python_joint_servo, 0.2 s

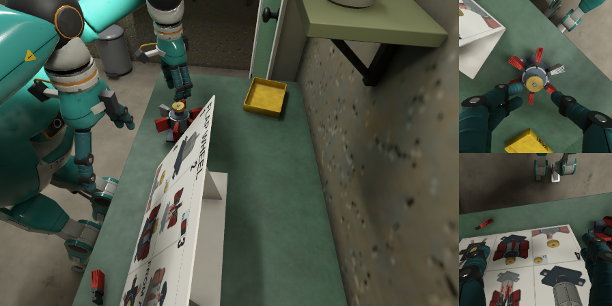R joints 152 74 -83 109 127 -102 -19, 410 -157 219, 0 0 -100, 0 100 0, 126, tips 0 -75 146, 12 74 147, -12 74 147. L joints 140 64 -76 104 -63 99 -155, 458 111 164, 1 0 -100, -66 75 0, 39, tips 0 31 145, 12 -26 146, -12 -26 146. Torso joints 345. Base. Camera 644 -435 591, -4 64 -77, 99 13 6
right.servo_j([2.659, 1.292, -1.445, 1.898, 2.214, -1.776, -0.335])
right.gripper.move(0.126)
right.move_thumb(0.000, -0.075, 0.146)
right.move_index(0.012, 0.074, 0.147)
right.move_middle(-0.012, 0.074, 0.147)
left.servo_j([2.436, 1.117, -1.334, 1.813, -1.105, 1.730, -2.707])
left.gripper.move(0.039)
left.move_thumb(0.000, 0.031, 0.145)
left.move_index(0.012, -0.026, 0.146)
left.move_middle(-0.012, -0.026, 0.146)
torso.move(0.345)
base.move(0.000, 0.000, 0.000)

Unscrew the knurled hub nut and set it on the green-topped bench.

left.servo_j([2.424, 1.119, -1.330, 1.820, -1.107, 1.720, -2.722])
left.gripper.move(0.041)
left.move_thumb(0.000, 0.030, 0.146)
left.move_index(0.012, -0.028, 0.147)
left.move_middle(-0.012, -0.028, 0.147)
